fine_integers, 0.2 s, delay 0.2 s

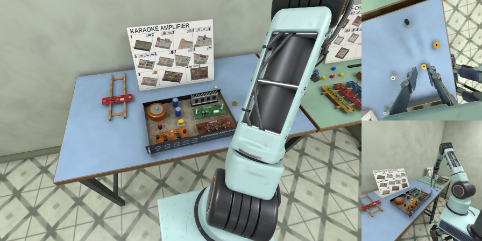R 387 -382 74, -1 1 -100, -100 0 1, 30. Base. Camera -9 120 644, 58 -12 -81, -21 -98 0
38720,-38166,7441,-22212,22201,128,3010,0,0,0

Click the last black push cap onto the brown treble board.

39205,-47735,6033,-22231,22222,-11,3010,5,-1,0
